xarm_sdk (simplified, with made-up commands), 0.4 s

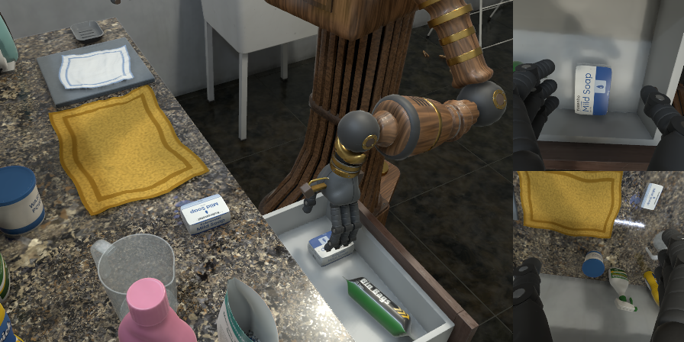R 666 30 1300, 0 0 -100, 0 100 0, 126, tips 0 -75 145, 23 74 147, 0 74 147, -23 74 147. L 459 381 826, 22 -6 -97, -23 -97 1, 93, tips 0 57 145, 23 -54 147, 0 -54 147, -23 -54 147. Camera 1036 821 1625, -49 -55 -67, -74 67 0
right.set_servo_cartesian([665.5, 30.3, 1300.5, -180.0, 0.0, 180.0])
right.set_gripper_position(850)
right.move_thumb(0.0, -75.3, 145.1)
right.move_index(23.0, 73.6, 146.7)
right.move_middle(0.0, 73.6, 146.7)
right.move_ring(-23.0, 73.6, 146.7)
left.set_servo_cartesian([458.5, 381.1, 826.1, 179.2, -13.1, -13.1])
left.set_gripper_position(630)
left.move_thumb(0.0, 57.2, 145.1)
left.move_index(23.0, -53.8, 146.7)
left.move_middle(0.0, -53.9, 147.0)
left.move_ring(-23.0, -53.7, 146.7)

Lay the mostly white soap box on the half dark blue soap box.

right.set_servo_cartesian([665.7, 30.0, 1300.4, -180.0, 0.0, 180.0])
left.set_servo_cartesian([508.3, 344.1, 877.5, 177.8, -16.1, -12.4])
left.set_gripper_position(649)
left.move_thumb(0.0, 57.7, 145.1)
left.move_index(23.0, -55.7, 146.4)
left.move_middle(0.0, -55.8, 146.8)
left.move_ring(-23.0, -55.6, 146.5)
